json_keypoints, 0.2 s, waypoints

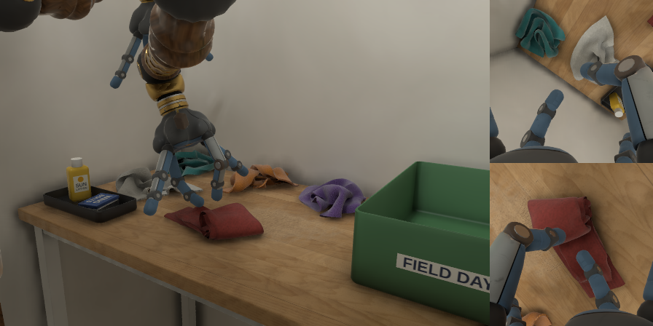R 452 -6 72, -2 -42 -91, 4 91 -42, 29, tips 0 -24 179, 146 0 157, 0 24 179, -146 0 157. L 639 252 299, 21 0 -98, -25 -97 -6, 41, tips 0 30 179, 146 0 158, 0 -30 179, -144 0 160. Base. Camera -181 -481 339, 83 50 -25, 52 -86 0
{"right": {"points": [454.5, 44.2, 180.6, 451.6, -28.1, 81.8, 453.4, 16.4, 61.4], "thumb": [0.0, -24.3, 178.6], "index": [146.2, 0.0, 157.4], "middle": [0.0, 24.2, 179.1], "ring": [-146.2, 0.0, 157.3]}, "left": {"points": [613.1, 251.3, 416.4, 630.9, 222.3, 297.4, 646.4, 280.8, 300.9], "thumb": [0.0, 30.0, 178.7], "index": [145.8, 0.1, 157.5], "middle": [-0.1, -30.2, 178.9], "ring": [-143.6, 0.0, 159.7]}, "base": [0.0, 0.0, 0.000]}

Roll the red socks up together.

{"right": {"points": [454.1, 29.8, 190.2, 451.5, -33.0, 85.1, 453.4, 13.5, 68.8], "thumb": [0.0, -24.5, 178.6], "index": [145.3, 0.0, 157.6], "middle": [0.0, 24.3, 179.1], "ring": [-145.9, 0.0, 157.4]}, "left": {"points": [613.0, 250.8, 416.6, 630.9, 222.1, 297.6, 646.2, 280.3, 301.2], "thumb": [0.0, 30.2, 178.8], "index": [145.8, 0.1, 157.6], "middle": [-0.1, -30.4, 178.9], "ring": [-146.9, 0.0, 156.5]}, "base": [0.0, 0.2, 0.000]}
